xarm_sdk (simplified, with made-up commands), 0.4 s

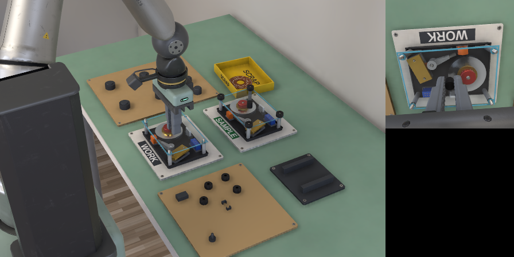R 202 -352 860, 0 0 -100, 100 2 0, 13. Base. Camera -770 95 1657, 71 -36 -60, -46 -89 -2
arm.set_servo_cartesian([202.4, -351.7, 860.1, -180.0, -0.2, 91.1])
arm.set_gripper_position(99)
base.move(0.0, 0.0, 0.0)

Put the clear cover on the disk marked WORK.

arm.set_servo_cartesian([202.4, -351.7, 859.7, -179.9, -0.2, 91.2])
arm.set_gripper_position(215)
